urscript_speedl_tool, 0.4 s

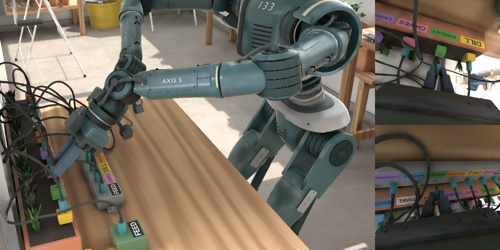R -262 613 1114, -55 70 -46, 65 0 -76, 14. L -261 534 839, -65 71 -28, 40 0 -92, 14. Base. Camera 688, 0 46 89, 100 0 0

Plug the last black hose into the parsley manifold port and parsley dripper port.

speedl(in_tool([0.018, 0.000, 0.019, 0.00, 0.03, 0.00]), a=5) # right
rq_move(255) # right
speedl(in_tool([0.023, 0.001, 0.019, 0.01, -0.02, -0.01]), a=5) # left
rq_move(255) # left
set_base([0.000, 0.000, 0.000])
